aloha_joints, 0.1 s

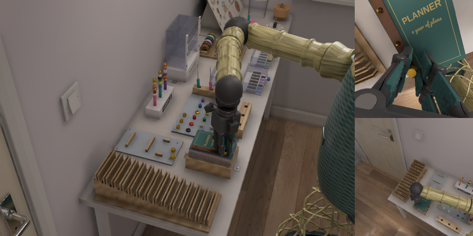R joints 86 31 97 129 -89 -96 145, 505 23 123, -1 1 -100, -74 -68 0, 17. Torso joints 564. Base. Camera 425 1062 1091, 17 -75 -64, -97 -23 1
[1.499, 0.536, 1.695, 2.244, -1.559, -1.668, 2.534, 0.15, 0.564, 0.000, 0.000, 0.000]

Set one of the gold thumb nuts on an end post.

[1.512, 0.536, 1.689, 2.248, -1.549, -1.669, 2.758, 0.00, 0.558, 0.000, 0.000, 0.000]
